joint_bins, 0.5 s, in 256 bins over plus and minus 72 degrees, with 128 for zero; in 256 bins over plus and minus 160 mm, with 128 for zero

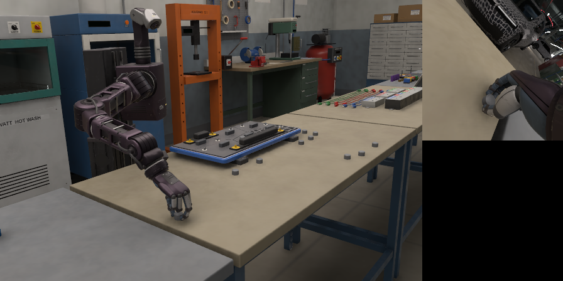R joints 123 103 -131 72 92 -42 -11, 345 -638 14, 0 0 -100, 94 -35 0, 18, tips 13 22 105, 21 53 106, 5 54 105, -8 34 56, -18 33 50. Torso joints 627. Base. Camera 611 -1561 468, -18 95 -26, 98 18 -3

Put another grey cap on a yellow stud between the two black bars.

127 129 136 131 124 122 130 9 129 130 127 128 128 127 128 128 128 128 128 126 128 128 127 128 128 128 128
